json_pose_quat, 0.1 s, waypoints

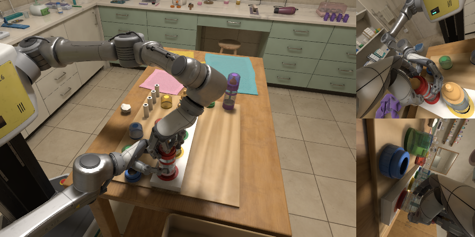R 686 59 939, 90 27 -34, -29 96 0, 47, tips 13 18 134, 25 81 136, 6 82 135, -11 82 131. L 693 59 1007, -1 0 -100, 66 75 0, 52, tips 13 -16 134, 26 -84 135, 7 -83 136, -11 -47 60. Base. Camera 858 -357 1499, -24 73 -64, 94 33 2
{"right": {"position": [0.686, 0.059, 0.939], "rotation": [0.567, -0.119, 0.811, 0.084], "gripper": 0.047, "thumb": [0.013, 0.018, 0.134], "index": [0.025, 0.081, 0.136], "middle": [0.006, 0.082, 0.135], "ring": [-0.011, 0.082, 0.131]}, "left": {"position": [0.693, 0.059, 1.007], "rotation": [0.003, -0.353, -0.935, 0.001], "gripper": 0.052, "thumb": [0.013, -0.016, 0.134], "index": [0.026, -0.084, 0.135], "middle": [0.007, -0.083, 0.136], "ring": [-0.011, -0.047, 0.060]}, "base": [0.000, 0.000, 0.000]}

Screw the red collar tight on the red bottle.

{"right": {"position": [0.686, 0.058, 0.939], "rotation": [0.568, -0.120, 0.810, 0.083], "gripper": 0.032, "thumb": [0.011, 0.042, 0.129], "index": [0.024, 0.069, 0.134], "middle": [0.006, 0.073, 0.133], "ring": [-0.011, 0.078, 0.130]}, "left": {"position": [0.693, 0.059, 1.006], "rotation": [0.003, -0.357, -0.934, -0.001], "gripper": 0.057, "thumb": [0.012, -0.012, 0.134], "index": [0.026, -0.088, 0.135], "middle": [0.007, -0.088, 0.136], "ring": [-0.011, -0.046, 0.061]}}
